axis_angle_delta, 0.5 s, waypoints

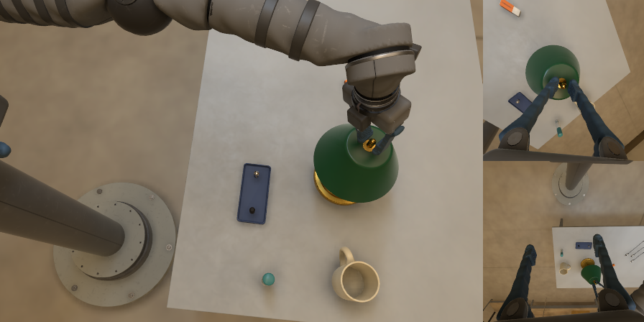R 327 -94 521, 0 0 -100, -19 98 0, 124. L 805 169 240, 29 -3 -96, 69 -68 23, 21. Camera 601 -130 874, -6 33 -94, 99 13 -1

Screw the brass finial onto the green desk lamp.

right position: 0.0 0.0 0.0
left position: 0.0 0.0 0.0; rotation: -0.29 0.03 0.96 72.4
